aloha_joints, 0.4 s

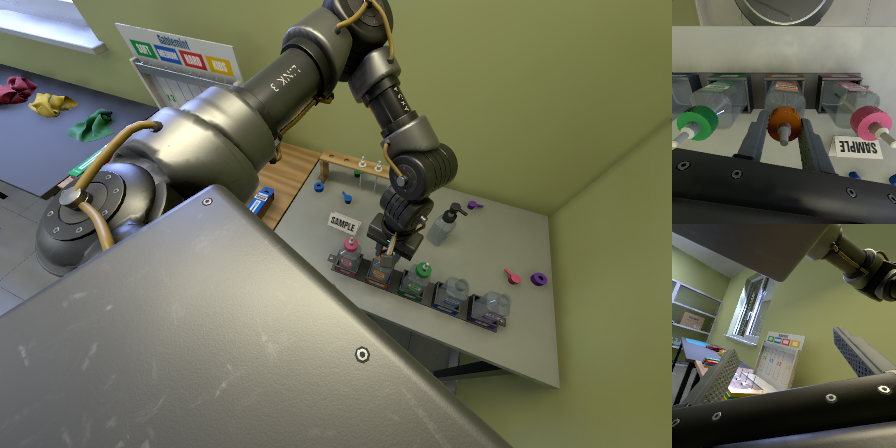R joints -20 3 -49 111 -37 18 -41, 155 172 263, 14 85 50, 78 -41 47, 110. L joints 100 15 -127 122 -55 -9 -161, 398 149 136, 0 0 -100, -14 99 0, 34. Torso joints 807. Base. Head 43 56. Camera 102 49 710, 41 38 -83, 68 -73 0
[1.737, 0.266, -2.220, 2.135, -0.966, -0.163, -2.813, 0.31, -0.348, 0.049, -0.857, 1.939, -0.641, 0.315, -0.719, 1.00, 0.807, 0.000, 0.000, 0.000, 0.749, 0.984]

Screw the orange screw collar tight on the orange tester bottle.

[1.736, 0.266, -2.219, 2.132, -0.966, -0.163, -2.815, 0.45, -0.348, 0.048, -0.857, 1.939, -0.641, 0.315, -0.719, 1.00, 0.807, 0.000, 0.000, 0.000, 0.748, 0.984]
